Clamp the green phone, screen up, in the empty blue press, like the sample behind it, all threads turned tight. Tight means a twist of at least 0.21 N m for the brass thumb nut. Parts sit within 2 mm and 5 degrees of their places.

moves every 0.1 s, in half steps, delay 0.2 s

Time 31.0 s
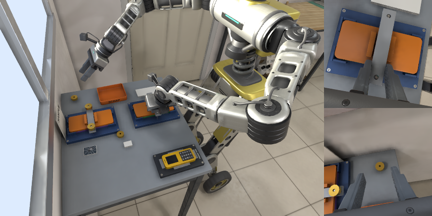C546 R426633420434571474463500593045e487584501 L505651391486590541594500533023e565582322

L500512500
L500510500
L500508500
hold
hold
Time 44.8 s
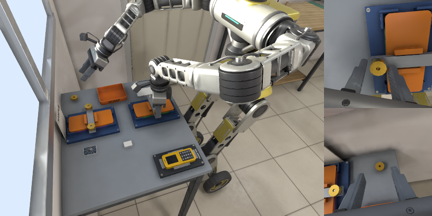C546 R425633420434571474463500593045e487584501 L506650387500600500475500597038e548566336

L500500500500382500500
L500502500500382500500
L500506500500386500500
L500506500500402500500
L500506500500424500500
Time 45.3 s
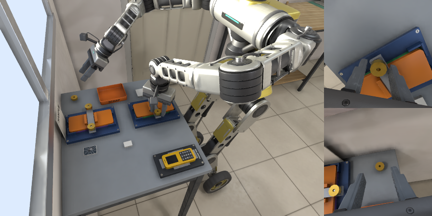C546 R425633420434571474463500593045e487584501 L506650387500600500402500522038e548566336

L500504500500456500500e496498506
L500502500500482500462
hold
hold
hold
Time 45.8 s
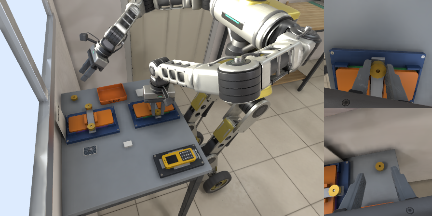C546 R425633420434571474463500593045e487584501 L506651387500600500401500484025e547566336

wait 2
L501502502500534500500
L501502502500572500500
L501502502500598500500
L502502499500612500500
L502502499500618500500
L502502499500618500500e496496506
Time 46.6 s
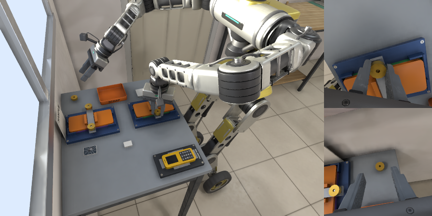C546 R425633420434571474463500593045e487584501 L506651387500600500408500539025e548567336

L503502501500618500500
L502502499500618500500
L502502499500620500500
L502502499500620500500
L502502499500618500500
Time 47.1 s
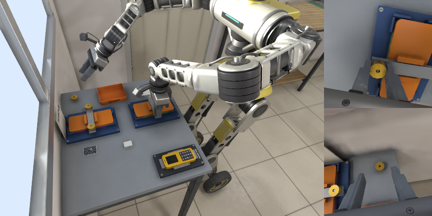C546 R425633420434571474463500593045e487583501 L506651388500600500494500600025e547566336

L502502499500618500500
L502502499500618500500e499494503
L502502499500618500500
L502502499500618500500
L502502499500618500500
